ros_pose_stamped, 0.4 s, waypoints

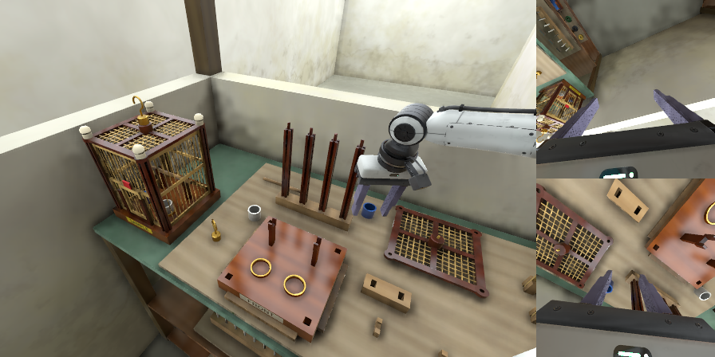R 460 -468 138, 15 -7 -99, 45 89 0, 62. L 340 383 430, 47 17 -87, -35 94 0, 128. Base. Head -25 37. Camera 149 -37 589, 72 -34 -60, -42 -91 0
right_pose: {position: {x: 0.4601, y: -0.4683, z: 0.1384}, orientation: {x: 0.233, y: 0.969, z: -0.017, w: 0.080}}
right_gripper: {position: 0.0624}
left_pose: {position: {x: 0.3402, y: 0.3829, z: 0.4300}, orientation: {x: -0.170, y: 0.951, z: 0.046, w: 0.255}}
left_gripper: {position: 0.1280}
base: {forward: 0.0000, left: 0.0000, turn_left: 0.000}
head: {pan: -0.434, tilt: 0.647}

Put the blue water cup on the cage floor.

right_pose: {position: {x: 0.4779, y: -0.5409, z: 0.1145}, orientation: {x: 0.246, y: 0.967, z: -0.017, w: 0.065}}
left_pose: {position: {x: 0.3404, y: 0.3830, z: 0.4299}, orientation: {x: -0.166, y: 0.951, z: 0.045, w: 0.255}}
head: {pan: -0.423, tilt: 0.648}
